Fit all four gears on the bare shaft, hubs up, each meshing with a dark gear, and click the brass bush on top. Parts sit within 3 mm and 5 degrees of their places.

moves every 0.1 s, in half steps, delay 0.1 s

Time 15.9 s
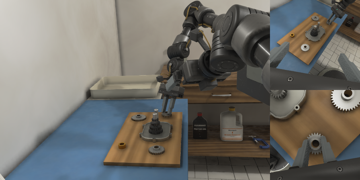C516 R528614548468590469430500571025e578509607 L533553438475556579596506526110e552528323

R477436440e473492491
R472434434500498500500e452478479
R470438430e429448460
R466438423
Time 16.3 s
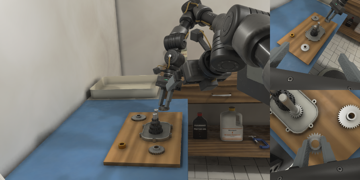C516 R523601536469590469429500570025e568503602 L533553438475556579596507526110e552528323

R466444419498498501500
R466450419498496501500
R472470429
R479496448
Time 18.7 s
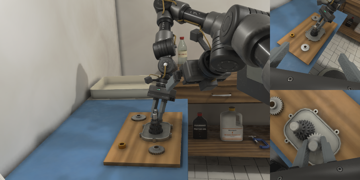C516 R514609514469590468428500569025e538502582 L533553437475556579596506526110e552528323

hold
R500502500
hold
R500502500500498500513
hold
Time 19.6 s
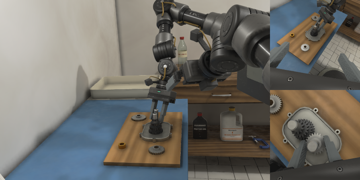C516 R514609514469589467427500569038e537503582 L533553438475556579596507526099e552528323

R500470500 L490524516496500497460
R500440500 L479546530492500497462
R500414500500502500500 L471568546488500495500
R491404518500504500500 L467582554484500495500
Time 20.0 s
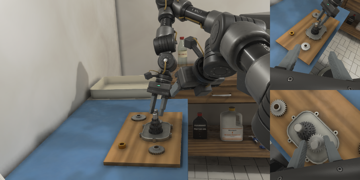C516 R514598514469589467427500569038e543492582 L529562444477561576597505525054e545533331

R478412542499508503500 L465586555481498494500
R465432569497512504500 L463586556480498492500
R456456587497514504500 L464586558480498492500
R450478596496514502500e570526550 L463588556479498493500
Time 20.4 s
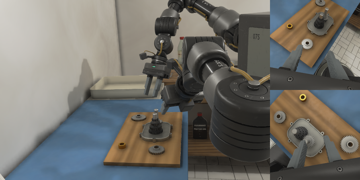C516 R508583527465588469433499574038e562488592 L521580455480572567597503525054e535540349

R448492597496514502516e554534542 L464588554480498492500
R452502588499514503500 L464590554480498492500
R462508572499510503500 L464586554481500494500
R474510551499506503500 L468578547484500495500
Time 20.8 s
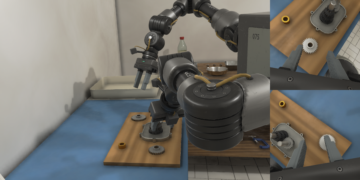C516 R498583545461587470440500580054e571495600 L514599467485582556597501525054e529545368

R486508529501504502500 L474566537488498495500
R495504512 L485546523495498498500
L495526507
L499512498
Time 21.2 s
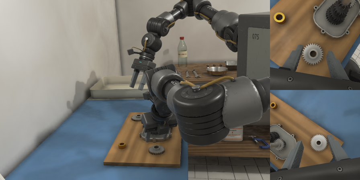C516 R496584550460587471441500581054e571497601 L510610473487585551597500526054e528549377

L499504498500500500500
hold
hold
L500510500500500500484
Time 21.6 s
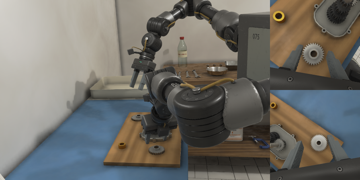C516 R496584550460587471441500581054e571497601 L510610473487585551597500526054e528550377

L502520499
L503528501
L500528500
L500522500
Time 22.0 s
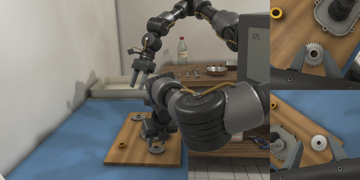C516 R496584549460587471441500581054e571497601 L510616473487585551597500525038e529553377

L502512499
L502504499
hold
L500500500500500500462
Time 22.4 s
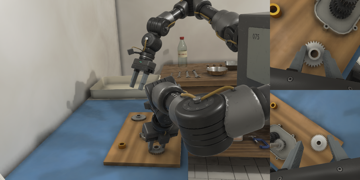C516 R496584549460587471441500581054e571497601 L510617473487585551597500526038e529554377

hold
hold
hold
L500496500
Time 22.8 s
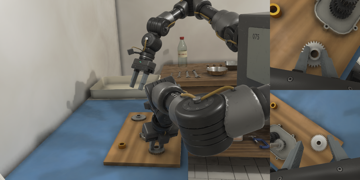C516 R496584549460587471441500581054e571497601 L510617473487585551597500526025e529555377

L500480500
L499458503
L502432517500502500500
L505416538500504500500
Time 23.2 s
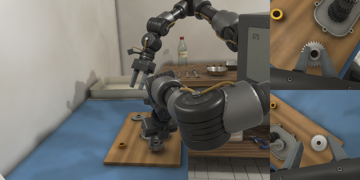C516 R496584549460587471441500581054e571497601 L510609474487585551597500525025e528549378

L509414563498506501500
L510424582498508501500
L512438597500508500500
L510450602502508499500
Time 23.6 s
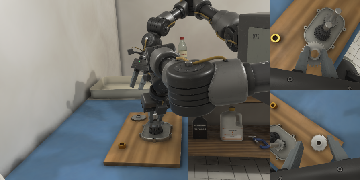C516 R496584549460587471441500581054e571497601 L512593490490585551598500520025e526537395

L512462606501508502500
L512474606501508502500
L511498589501506502500
L508518565e519474560
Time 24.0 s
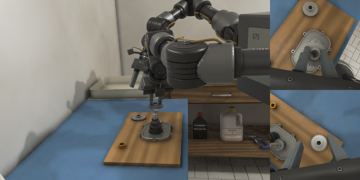C516 R496584550460587471441500581054e571497601 L515589512493586551599500514025e530531416

L503524532e510472529
L498518505e504484509
L498510496502502499500e498498496
Le501498497
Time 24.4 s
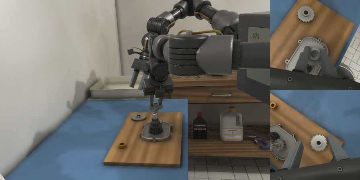C516 R496584549460587471441500581054e571497601 L515593516493585552599500514025e531527420

L501500497500500500500
L502500499
hold
hold
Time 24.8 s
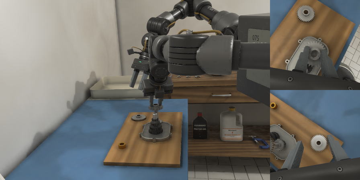C516 R496584550460587471441500581054e572497601 L515593516493585552599500514025e531527420

L501502497
L501504497e500494500
L499504498
hold
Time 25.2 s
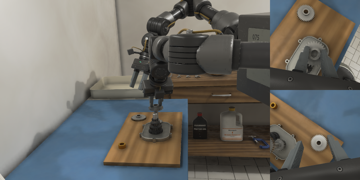C516 R496584549460587471441500581054e571497601 L515593516493585552599500514025e531526420

hold
hold
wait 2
L501490497
L502484495
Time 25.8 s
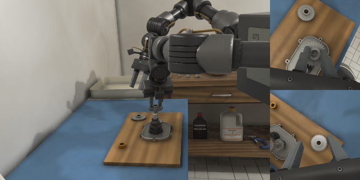C516 R496584549460587471441500581054e571497601 L515593516493585552599500514025e531526419

L502488495
L501494497
L500498500
hold
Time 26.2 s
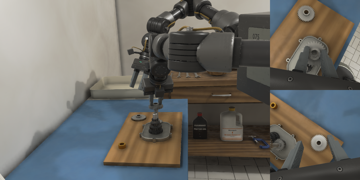C516 R496584549460587471441500581054e571497601 L515591515493585552599500514025e531525419

R499500498
R497500495 L499500494 B500500497
R496498491500498500500 L497500490 B500500493
R495500489 L495498489500498500500 B500500487
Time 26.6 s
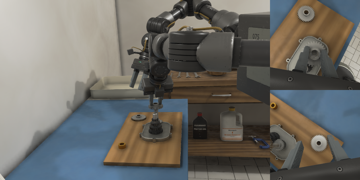C516 R496584549459587471441500581054e571496601 L515591515493585552599500513025e530525419

R492500488500498500500 L495498489 B500500483
R490500485500496500500 L494498488500496500500 B500500481
R487498480500494500500 L491500484500494500500 B500500482
R483498473500494500500 L490498478500494500500 B500500483
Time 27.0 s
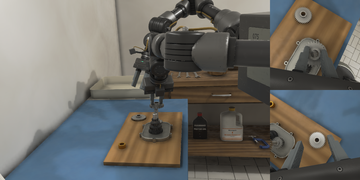C516 R498584553459587472443500582054e575495601 L516591518494585552599500511025e528525422

R482500473500494500500 L488498475500494500500 B500500486
R483500475 L488498477 B500500490
R485498479498496501500 L491498482500496500500
R486498481500496500500 L491498485500496500500
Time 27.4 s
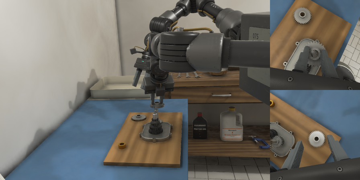C516 R498584553459587472443500582054e573492600 L516591518494585552599500511025e525525421

R488500484500496500500 L492498486500496500500
R492500486 L495500489
R496500493 L499500494
R499498498
